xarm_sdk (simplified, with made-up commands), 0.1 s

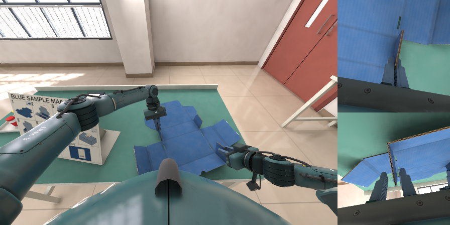R 349 -249 77, 64 24 -73, -33 94 1, 26. L 494 59 43, -39 -14 -91, -33 94 -1, 2. Base. Head 0 46. Camera 110 0 565, 70 0 -72, 0 -100 0
right.set_servo_cartesian([349.4, -248.5, 76.6, 179.0, 43.1, -161.3])
right.set_gripper_position(202)
left.set_servo_cartesian([494.2, 58.6, 42.7, -179.6, -24.3, -160.9])
left.set_gripper_position(18)
base.move(0.0, 0.0, 0.0)
head.move(0.0, 45.9)

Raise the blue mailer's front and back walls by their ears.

right.set_servo_cartesian([350.0, -248.9, 75.9, 179.3, 43.2, -161.2])
left.set_servo_cartesian([494.3, 58.6, 42.1, -179.6, -24.4, -161.0])
left.set_gripper_position(0)
base.move(-0.1, 0.2, 0.0)
